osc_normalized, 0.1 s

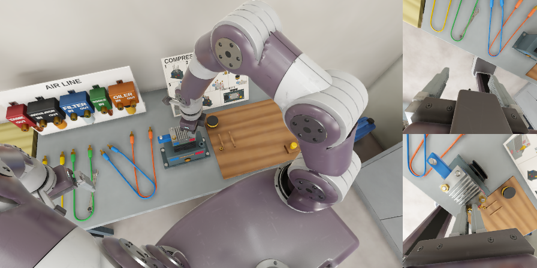R 410 -82 212, -1 -1 -100, 66 -75 0, 12. L 352 316 321, 0 0 -100, 0 -100 0, 94. Base. Camera 63 97 906, 41 -25 -88, -52 -85 0

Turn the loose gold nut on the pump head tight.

[0.000, 0.000, 0.000, -0.001, 0.000, 0.008, 0.53, 0.000, 0.000, 0.000, 0.000, 0.000, 0.000, -1.00, 0.000, 0.000, 0.000]
